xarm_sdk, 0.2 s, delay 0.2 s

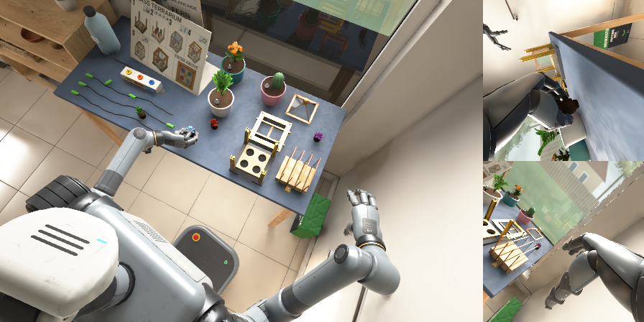R 513 -330 1161, 31 6 -95, 85 43 30, 96, tips 17 -13 122, 29 106 123, 6 107 125, -18 107 121. L 484 331 901, 89 7 -44, -10 99 -3, 27, tips 16 -24 124, 25 -68 124, 6 -66 124, -14 -43 56. Base. Camera 209 -131 1924, 28 19 -94, 62 -79 3
right.set_servo_cartesian([512.7, -329.7, 1160.7, 162.2, 5.0, 115.4])
right.set_gripper_position(850)
right.move_thumb(16.9, -12.8, 121.9)
right.move_index(29.1, 106.1, 123.5)
right.move_middle(5.6, 107.1, 124.6)
right.move_ring(-18.0, 106.9, 121.1)
left.set_servo_cartesian([484.0, 330.6, 900.9, -175.5, 63.8, -170.2])
left.set_gripper_position(235)
left.move_thumb(16.5, -24.3, 123.8)
left.move_index(25.5, -68.4, 124.3)
left.move_middle(5.6, -66.3, 124.5)
left.move_ring(-13.6, -43.3, 56.1)
base.move(0.0, 0.0, 0.0)

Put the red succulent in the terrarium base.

right.set_servo_cartesian([512.8, -329.5, 1160.7, 162.2, 5.0, 115.4])
right.move_thumb(16.8, -12.7, 121.9)
right.move_index(29.1, 105.9, 123.5)
right.move_middle(5.6, 107.0, 124.6)
right.move_ring(-18.0, 106.8, 121.1)
left.set_servo_cartesian([485.9, 329.5, 882.4, -175.0, 63.3, -170.3])
left.set_gripper_position(102)
left.move_thumb(18.0, -39.3, 120.7)
left.move_index(24.6, -60.3, 122.4)
left.move_middle(5.6, -60.0, 122.3)
left.move_ring(-13.4, -43.4, 56.1)
base.move(-0.1, 0.0, 0.0)
